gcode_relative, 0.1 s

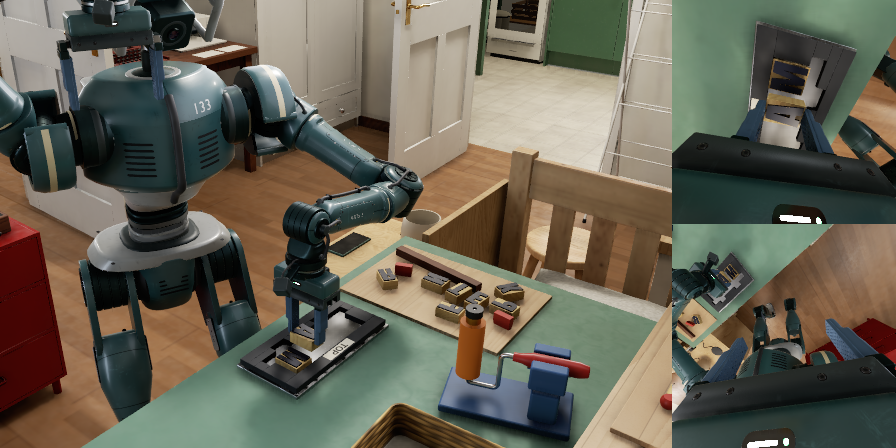R 318 -126 1328, 0 0 -100, 0 -100 0, 110. L 425 124 902, 2 -1 -100, -91 -41 -1, 49. Base. Camera 1369 -326 1627, -79 42 -44, 47 88 1

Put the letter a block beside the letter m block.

T2 G91 G1 X-0.4 Y1.0 Z-3.1 A0.0 B0.0 C0.0 S38.7
